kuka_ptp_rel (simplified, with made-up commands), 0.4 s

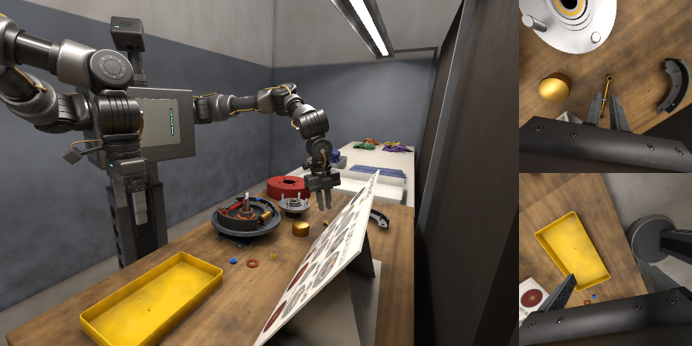R joints 118 29 -115 116 -69 18 85, 477 -206 190, 0 0 -100, -100 0 0, 110. L joints 102 27 -124 70 -68 8 99, 652 356 86, 12 16 -98, 55 81 20, 16. Torso joints 752. Base. Camera 1037 -368 425, -67 69 -27, 71 70 2

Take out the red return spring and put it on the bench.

R: PTP_REL {A1 -0.01, A2 0.06, A3 -0.02, A4 0.00, A5 0.01, A6 -0.01, A7 -0.06}
L: PTP_REL {A1 2.69, A2 3.84, A3 5.57, A4 16.51, A5 -2.27, A6 3.22, A7 -1.32}
L: GRIP(19.7)
